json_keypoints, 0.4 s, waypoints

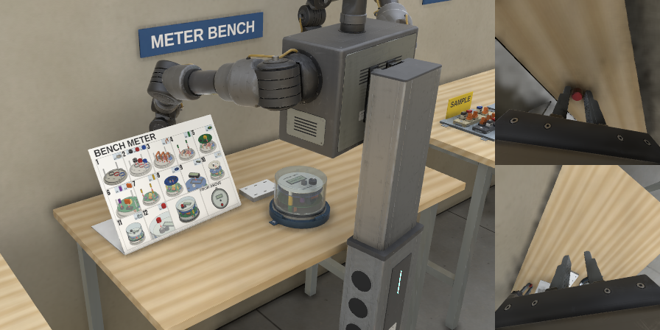R 430 -341 317, 0 1 -100, -82 -58 0, 26. L 590 145 15, -13 -12 -98, 65 -76 1, 26. Base. Camera -725 1219 893, 61 -66 -43, -73 -68 1
{"right": {"points": [430.7, -341.9, 436.6, 449.4, -327.6, 316.7, 411.5, -354.3, 316.5]}, "left": {"points": [605.3, 159.3, 133.2, 604.9, 127.7, 15.1, 574.8, 162.7, 14.9]}, "base": [0.0, 0.0, 0.000]}

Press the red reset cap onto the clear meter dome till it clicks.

{"left": {"points": [605.2, 158.3, 133.2, 596.3, 137.0, 15.0, 583.3, 152.2, 14.9]}}
